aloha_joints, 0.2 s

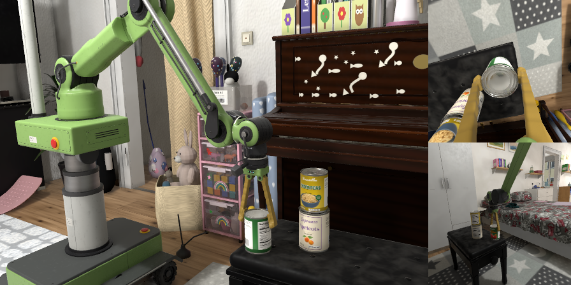R joints 93 66 142 0 89 -93, -22 -853 540, 1 0 -100, 0 100 0, 83. Torso joints 141. Camera -959 -1424 977, 78 60 -19, 60 -80 -4
[1.622, 1.159, 2.478, -0.006, 1.554, -1.622, 0.87, 0.141]

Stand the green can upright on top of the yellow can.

[1.621, 1.139, 2.473, -0.006, 1.554, -1.621, 0.68, 0.141]
